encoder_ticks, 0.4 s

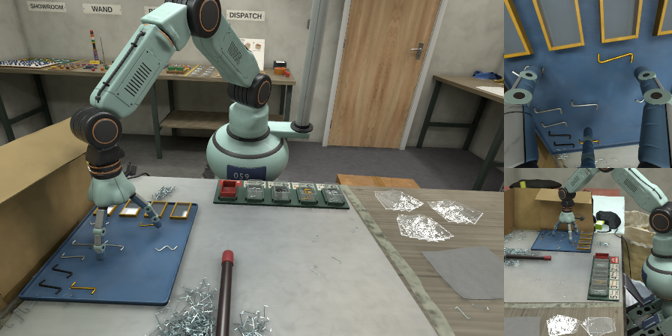R joints 31 37 87 12 47 -91, 461 -283 28, 2 4 -100, 61 79 5, 142, tips 0 -82 146, 71 41 147, -71 41 147. Torso joints 168. Base. Camera 1017 14 488, -89 1 -45, -1 100 4
2405,2473,3038,2179,2583,1012,142,0,-82,146,71,41,147,-71,41,147,168,0,0,2048

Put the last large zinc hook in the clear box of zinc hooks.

2404,2478,3039,2180,2577,1011,142,0,-82,147,71,41,147,-71,41,147,168,0,0,2048
